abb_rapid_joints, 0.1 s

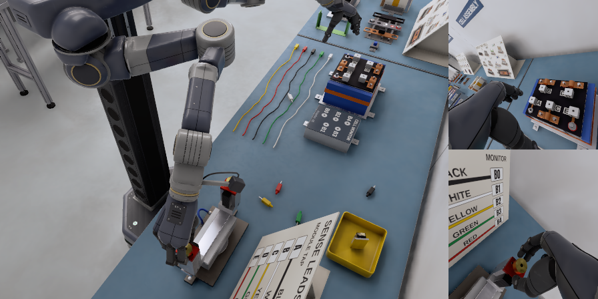R joints -40 93 97 98 -104 -48 21, 485 -368 171, 0 0 -100, 28 -96 0, 32, tips 15 23 124, 24 70 125, 6 70 125, -10 40 64, -22 40 57. L joints 85 69 -65 104 40 -94 55, 441 510 231, 8 1 -100, -59 -81 -6, 96, tips 15 12 123, 21 -106 124, 4 -106 125, -13 -107 122, -28 -104 102. Torso joints 638. Base. Camera 754 -587 902, -38 52 -76, 81 59 -1
T_ROB_R: MoveAbsJ [-39.9,92.9,96.6,98.5,-104.2,-47.9,21.0], vmax, fine, tool0;
T_ROB_R: g_MoveTo 32.3;
T_ROB_R: Set_thumb [14.8,22.9,124.4];
T_ROB_R: Set_index [24.0,70.2,125.2];
T_ROB_R: Set_middle [6.2,70.4,125.2];
T_ROB_R: Set_ring [-10.0,40.3,64.0];
T_ROB_R: Set_little [-22.0,39.7,56.8];
T_ROB_L: MoveAbsJ [84.8,69.5,-64.8,103.5,39.6,-93.7,55.1], vmax, fine, tool0;
T_ROB_L: g_MoveTo 96.0;
T_ROB_L: Set_thumb [15.0,12.0,123.1];
T_ROB_L: Set_index [21.1,-105.6,124.2];
T_ROB_L: Set_middle [4.0,-106.2,125.3];
T_ROB_L: Set_ring [-12.6,-106.9,121.5];
T_ROB_L: Set_little [-28.2,-104.4,102.2];
Set_torso [638.3];
Set_base [0.0,0.0,0.0];

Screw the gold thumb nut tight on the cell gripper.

T_ROB_R: MoveAbsJ [-38.2,99.5,102.3,103.8,-91.5,-39.1,-7.8], vmax, fine, tool0;
T_ROB_R: g_MoveTo 32.6;
T_ROB_R: Set_thumb [14.7,23.1,124.4];
T_ROB_R: Set_middle [5.7,69.7,125.1];
T_ROB_R: Set_ring [-10.0,40.3,65.9];
T_ROB_R: Set_little [-21.7,39.6,57.7];
T_ROB_L: MoveAbsJ [84.8,69.3,-65.0,103.6,39.4,-93.6,55.1], vmax, fine, tool0;
Set_torso [639.6];
Set_base [0.1,0.0,0.0];
